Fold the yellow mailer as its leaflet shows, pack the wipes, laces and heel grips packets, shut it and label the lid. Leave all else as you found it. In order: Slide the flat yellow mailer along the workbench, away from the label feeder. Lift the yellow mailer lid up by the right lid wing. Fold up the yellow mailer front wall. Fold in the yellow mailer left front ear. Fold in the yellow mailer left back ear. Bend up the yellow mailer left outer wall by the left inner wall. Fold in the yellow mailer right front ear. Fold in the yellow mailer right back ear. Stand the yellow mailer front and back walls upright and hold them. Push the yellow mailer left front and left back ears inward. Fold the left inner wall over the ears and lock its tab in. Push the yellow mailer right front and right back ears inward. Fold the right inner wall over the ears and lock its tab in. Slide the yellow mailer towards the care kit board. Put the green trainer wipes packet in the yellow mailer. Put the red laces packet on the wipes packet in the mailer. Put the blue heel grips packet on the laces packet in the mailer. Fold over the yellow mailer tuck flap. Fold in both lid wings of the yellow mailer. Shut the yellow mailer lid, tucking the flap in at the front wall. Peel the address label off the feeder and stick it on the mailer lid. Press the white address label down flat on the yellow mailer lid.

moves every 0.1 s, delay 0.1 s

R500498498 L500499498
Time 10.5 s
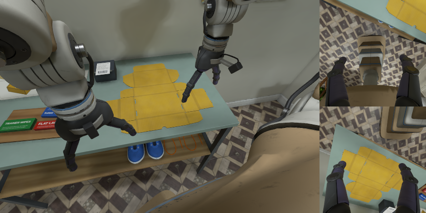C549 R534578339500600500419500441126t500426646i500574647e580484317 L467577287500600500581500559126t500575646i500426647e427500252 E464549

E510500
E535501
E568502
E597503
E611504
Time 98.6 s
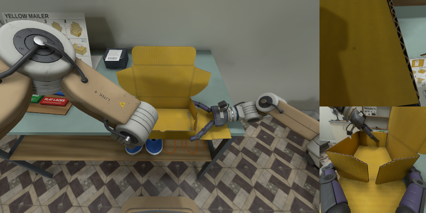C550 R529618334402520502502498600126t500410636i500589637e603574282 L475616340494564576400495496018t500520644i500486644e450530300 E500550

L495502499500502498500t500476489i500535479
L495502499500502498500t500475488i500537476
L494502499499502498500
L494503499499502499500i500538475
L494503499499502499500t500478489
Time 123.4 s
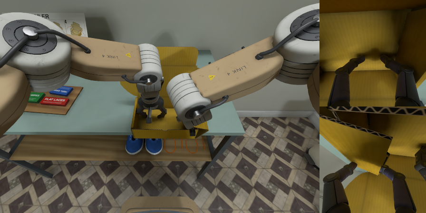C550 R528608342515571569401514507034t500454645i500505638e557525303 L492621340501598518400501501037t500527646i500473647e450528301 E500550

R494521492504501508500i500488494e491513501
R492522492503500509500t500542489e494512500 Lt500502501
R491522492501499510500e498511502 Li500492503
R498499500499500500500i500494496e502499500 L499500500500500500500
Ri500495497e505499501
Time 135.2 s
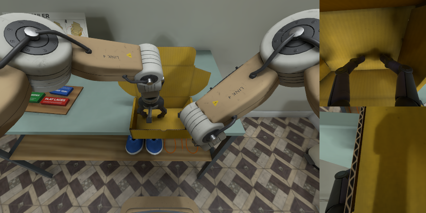C550 R531616340500564577400500500016t500483643i500515645e556527303 L492621340501598518400501501035t500525646i500473647e451528300 E500550

hold
hold
Rt500522489 Lt500509501
hold
Li500488502
hold
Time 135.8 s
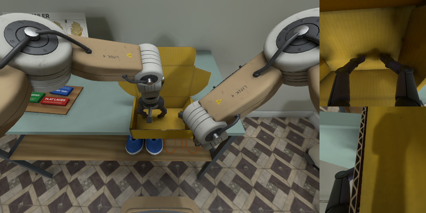C550 R531616340499564577400499499016t500483643i500515645e557527303 L492621340501598518400501501037t500527646i500474647e451528301 E500550

hold
Lt500506502
hold
Li500488503
Lt500505502
hold
Li500489503
R504502499499500503500 Lt500505502
R504502499499500507500
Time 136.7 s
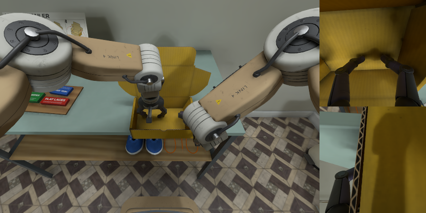C550 R531616340498564577400498499015t500483643i500515645e557527303 L492621340501598518400501501037t500527646i500473647e451528301 E500550

R505501498499501509500e527503503 Lt500505502i500490503
R504501498499501509500e529505504
R504501498500500509500t500520490i500461475e532506501
R504500498500500509500e531503500 Lt500504502
Rt500522489i500459473e520502499 Li500490502
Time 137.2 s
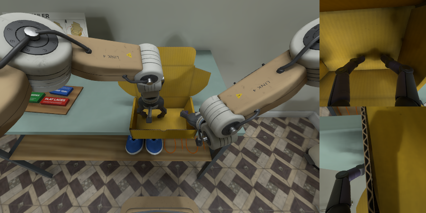C550 R531616340488563577402483499010t500486642i500513644e570528304 L492621340501598518400500501037t500527646i500473647e451528300 E500550

R501499498
Rt500521490i500466478
Lt500503501i500491502
Rt500521489i500466477
R499501498500500497500i500465476
R499501498500500493500t500519490i500467477e490510501
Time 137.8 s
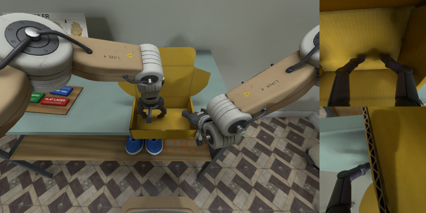C550 R532617340486563577402480499003t500489642i500508643e574528304 L492621340500598518400500501037t500527647i500473647e451528300 E500550

R498501498500500491500t500516492i500470481
R499502498499501491500t500512495i500477488 Lt500502500
R499503498499501490500t500504499i500492497 Li500492502
R499503499500500491500t500494503i500503502
R499502499500500494500t500500501i500494499
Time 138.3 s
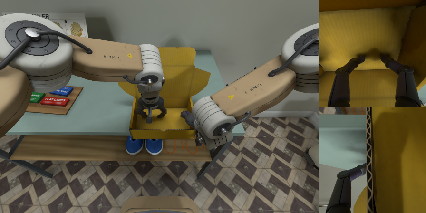C550 R531617340496564577400495499004t500488643i500508644e566532304 L492621340500598518400500501037t500528646i500474647e451528300 E500550

R499500499t500509497i500485493 Lt500501501
Rt500519491i500472484
Rt500512495i500481490 Lt500500501
Rt500511496i500483492
Rt500516493i500477488 Li500493502
Rt500512496i500483492 Lt500500501
Rt500511495
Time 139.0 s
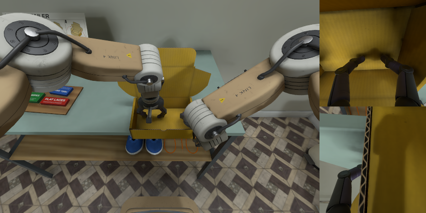C550 R531617340499564577400500499004t500486645i500507645e563532304 L492621340500598518400500501037t500527646i500473647e451528300 E500550

R501499499i500483491
hold
Li500494502
Rt500514493i500478487 Lt500500501
Rt500518491i500474484 Li500495502
R500499499t500521489i500470480
Rt500523487i500466476
R500499499500500502500t500526485i500463473 Lt500499500
R501498499500500506500t500521489i500469480 Li500496502
R501498499500500509500t500515493i500476487
R501498499500500509500t500512495i500480490e527502501
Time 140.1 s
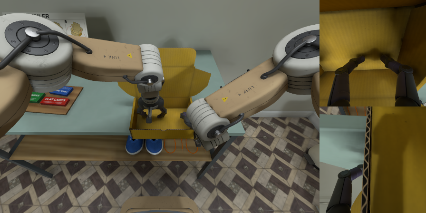C550 R531617340497564576400496499003t500487644i500507644e565532304 L492621340500598518400500501037t500527646i500473647e451528300 E500550

R501498499500500509500t500515493i500476486 Li500496502
R501497499500500510500t500518491i500471482e532502497
R501497499500500508500t500521488i500467477 Li500497502
Rt500524486i500464473
Rt500526484i500460469 Lt500498500
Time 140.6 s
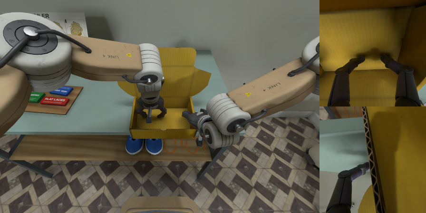C550 R532617340487563576402480500003t500488644i500507645e579533304 L492621340500598518400500501037t500527646i500473647e451527300 E500550

Rt500526485
Li500497502
R499498499501500498500t500521489i500466476
R499499499501500494500t500516492i500472482 Lt500497500
R499500499500500491500t500513494i500476486
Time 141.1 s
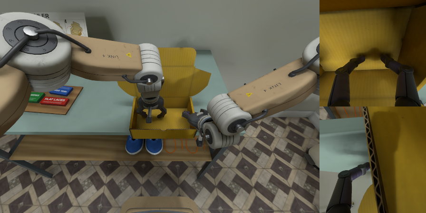C550 R532617340488563577402482499003t500488644i500508645e578533304 L492621340500598518400500501037t500527646i500474647e451527300 E500550

R498502499500500490500t500510496i500479489
R499503499500501491500t500509496i500481490 Li500498502
R499506499500501494500t500508497i500483492
R500508499i500485492
R500510499499500498500t500508497i500486493 Lt500496500
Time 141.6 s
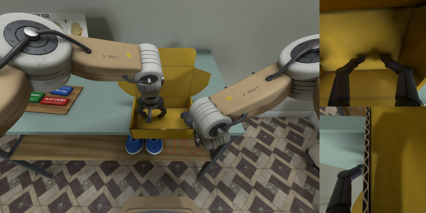C550 R531618341497564577400496499004t500486644i500507644e569536305 L492621340501598518400501501037t500527646i500473647e451528301 E500550

R500511499499500497500i500487494
R500511498500500497500t500507497
R501511498i500488495 Li500499501
R501510499500501499500
R501509499
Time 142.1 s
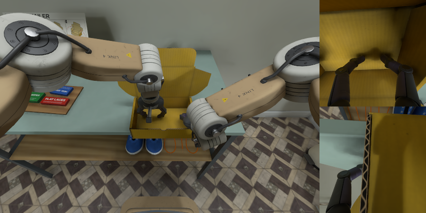C550 R531620341499565576400500499004t500486644i500507644e567538305 L492621340501598518400501501037t500527646i500473647e451528301 E500550

Ri500489495 Li500500501
Lt500496499
Rt500515494i500478488 L500495497
R501507500t500525486i500465475 L498474497
Rt500528484i500462472 L496452497t500501500i500501500
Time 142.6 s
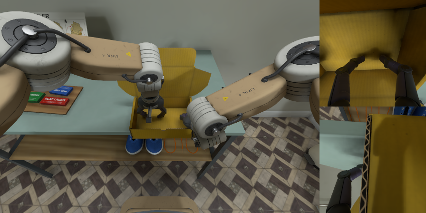C550 R531620340499566575400500499004t500487644i500507644e568537304 L492619339501598518400500501034t500523646i500473648e451527300 E500550

R501506499i500462471 L495444496t500503500i500501499
L487449497502498498500t500504501i500500499
R501505499i500462471 L474455498506496494500e453468498
L461462498510494490500t500503500i500498499e434472496
L454467498512492488500i500498500e425482492
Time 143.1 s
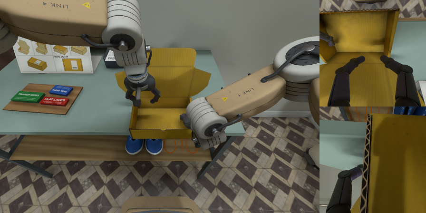C550 R531620340499566575400500499003t500487644i500506644e567537304 L483594339506597525400507497037t500527646i500473647e438510299 E500550

R500504499 L453471498512492487500t500503500i500497500e426491486
L452472499513492487500i500498500
R501503499 L453473499513491488500t500503500i500497500
L454473499513491488500i500498500
L454472499513492488500t500503500i500497500
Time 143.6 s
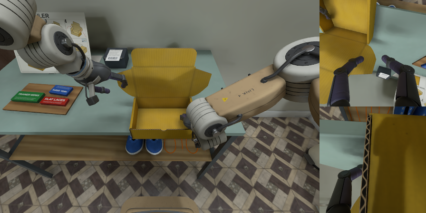C550 R532620340499566575400500499003t500487644i500506644e568537304 L459579339522584550406532487044t500531646i500470647e398505289 E500550

R501502499 L453473499513492488500i500498500
L454473499513492488500t500502500i500497500
L455474499513491488500
R501501499 L454473499514491487500t500503500i500497500
L455473500513492487500t500502500
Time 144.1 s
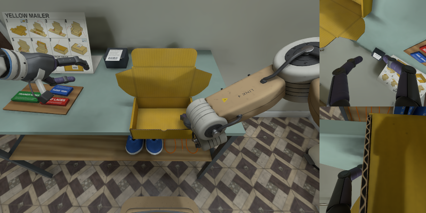C550 R532620340499566575400500499003t500487644i500506644e568537304 L434564340530563572419556484050t500534646i500467647e369516265 E500550

R501501500 L454473500514492487500t500503500i500497500
R501500500 L455473499514491488500i500498500
L456474499513491488500t500502500i500498500
Re494500500 L459475500513492488500i500498500
R500500500 L464478500512493490500t500502500i500498500
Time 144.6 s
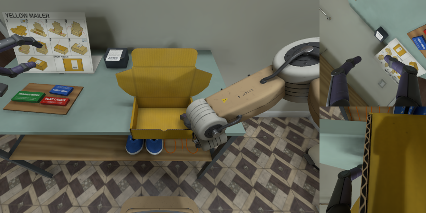C550 R532620340500565576400500499003t500487644i500506644e568538304 L409550340529536589437577489056t500537646i500464647e357533237 E500550

L468480499510494491500e502519476
L478485499507496493500
R501500499 L490492499
hold
L502498499501500500500
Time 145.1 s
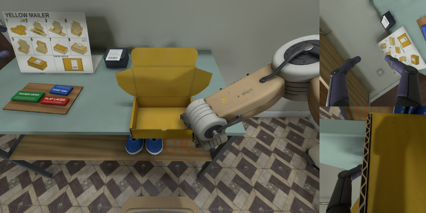C550 R532619340500565576400500500003t500487644i500506644e567537304 L397542341525521594447585495059t500538646i500463646e357540225 E500550

L502499499
hold
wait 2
L502498499
L503498500
L503498500
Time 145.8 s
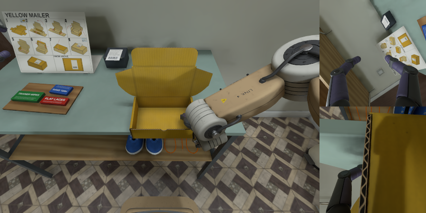C550 R532619340500565576400500500003t500487644i500506644e567537304 L397542341525521594447585496059t500538646i500463646e357540225 E500550

hold
hold
B501502500
B504511500
B508524499
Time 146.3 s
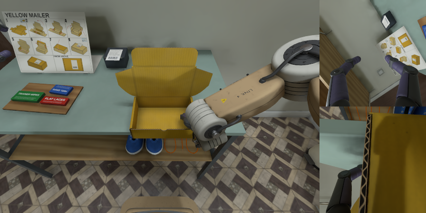C550 R532619340500565576400500500003t500487644i500506644e566537304 L398542341525521594447585496059t500538646i500463646e357540225 E500550

B513537498
B517547498
B519553499
L500499499 B519554499
R501499499 B518553498
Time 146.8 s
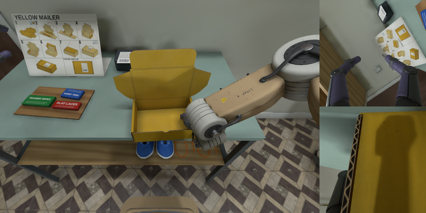C550 R532619340500565576400500499003t500487644i500506644e567537304 L397542341525521594447585495059t500538646i500463646e357540225 E500550

B516547498
B513537499
B509524500
hold
hold
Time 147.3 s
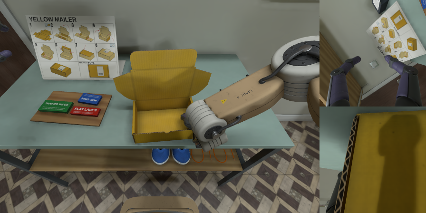C550 R533619340500565576400500500003t500487644i500506644e568537303 L398542341525521594447585496059t500538646i500463646e359540225 E500550

hold
Rt500525486i500465476
Rt500521489i500471482
Rt500524487i500467478
Rt500527484i500464474
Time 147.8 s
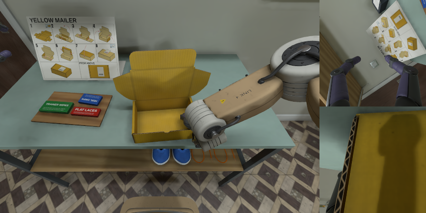C550 R532619340500565576400500500003t500487644i500506644e566537304 L398542341525521594447585496059t500538646i500463646e357540225 E500550

Rt500528483i500462472
hold
Rt500526485i500466476
Rt500520490i500472483
Rt500514494i500480490
R501498499t500509497i500488495e496495500
